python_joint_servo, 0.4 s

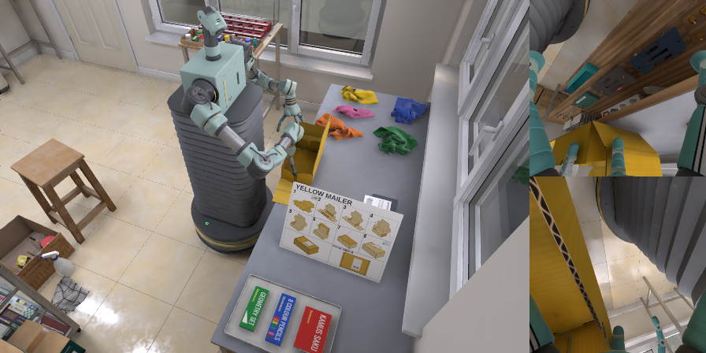R joints 61 18 -90 102 108 -99 -32, 338 0 778, -27 11 -96, -79 55 29, 142, tips 0 -109 127, 96 55 129, -93 55 130. L joints -10 38 -6 132 79 -109 -40, 319 262 767, 25 -25 -94, 29 94 -18, 142, tips 0 92 141, 80 -46 140, -79 -45 141. Torso joints 384. Base. Camera 752 -1170 2036, -27 61 -75, 93 37 -3
right.servo_j([1.058, 0.312, -1.574, 1.779, 1.877, -1.726, -0.563])
right.gripper.move(0.142)
right.move_thumb(0.000, -0.109, 0.127)
right.move_index(0.096, 0.055, 0.129)
right.move_middle(-0.093, 0.055, 0.130)
left.servo_j([-0.180, 0.659, -0.103, 2.299, 1.376, -1.907, -0.692])
left.gripper.move(0.142)
left.move_thumb(0.000, 0.092, 0.141)
left.move_index(0.080, -0.046, 0.140)
left.move_middle(-0.079, -0.045, 0.141)
torso.move(0.384)
base.move(0.000, 0.000, 0.000)

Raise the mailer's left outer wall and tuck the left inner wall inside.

right.servo_j([1.014, 0.330, -1.547, 1.707, 1.945, -1.696, -0.651])
right.move_thumb(0.000, -0.101, 0.134)
right.move_index(0.095, 0.054, 0.129)
right.move_middle(-0.098, 0.055, 0.127)
left.servo_j([0.236, 0.784, -0.398, 2.245, 1.746, -2.205, -0.568])
left.move_thumb(0.000, 0.091, 0.140)
left.move_index(0.080, -0.047, 0.141)
left.move_middle(-0.080, -0.046, 0.140)
